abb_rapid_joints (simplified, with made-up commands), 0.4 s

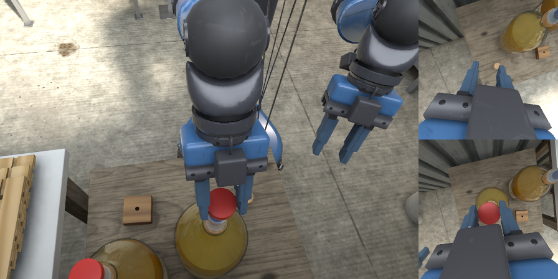R joints -8 33 92 1 -99 -2, 681 -131 456, 43 7 -90, 18 -98 1, 43. L joints -18 16 111 0 -101 0, 566 65 416, 42 -12 -90, -29 -96 0, 37. Torso joints 831. Base. Camera 788 -164 818, -50 3 -87, -2 100 5
T_ROB_R: MoveAbsJ [-7.7,32.5,91.9,0.7,-98.7,-2.4], v10, fine, tool0;
T_ROB_R: g_MoveTo 42.6;
T_ROB_L: MoveAbsJ [-17.5,15.9,111.2,-0.4,-101.3,0.3], v10, fine, tool0;
T_ROB_L: g_MoveTo 36.8;
Set_torso [830.7];
Set_base [0.0,0.0,0.0];

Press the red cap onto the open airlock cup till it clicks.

T_ROB_R: MoveAbsJ [-7.7,32.4,91.8,0.7,-98.3,-2.4], v10, fine, tool0;
T_ROB_R: g_MoveTo 36.8;
T_ROB_L: MoveAbsJ [-17.5,16.0,111.0,-0.3,-101.3,0.2], v10, fine, tool0;
Set_base [-0.1,0.0,0.0];
